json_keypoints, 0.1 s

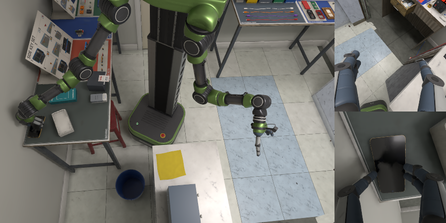R 670 -527 27, 0 0 -100, -41 91 0, 58, tips 0 -38 146, 12 37 147, -12 37 147. L 253 738 247, 20 61 -77, 97 -23 7, 126, tips 0 75 145, 12 -74 147, -12 -74 147. Base. Camera 856 377 1332, -44 -15 -89, -43 90 6
{"right": {"points": [670.6, -526.8, 147.1, 685.9, -562.5, 27.0, 654.1, -490.8, 27.3], "thumb": [0.0, -38.2, 145.5], "index": [11.5, 37.1, 146.8], "middle": [-11.5, 37.4, 146.8]}, "left": {"points": [228.7, 665.0, 339.0, 323.5, 721.6, 252.2, 181.6, 754.8, 241.8], "thumb": [0.0, 75.2, 145.4], "index": [11.5, -74.1, 146.5], "middle": [-11.5, -74.1, 146.5]}, "base": [0.0, 0.0, 0.000]}

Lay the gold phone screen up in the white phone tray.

{"right": {"points": [670.0, -526.3, 140.1, 685.7, -562.1, 20.1, 654.1, -490.7, 20.1], "thumb": [0.0, -38.2, 146.1], "index": [11.5, 36.6, 146.3], "middle": [-11.5, 36.7, 146.5]}, "left": {"points": [228.7, 665.0, 339.0, 323.4, 721.7, 252.1, 181.5, 754.9, 241.9]}}
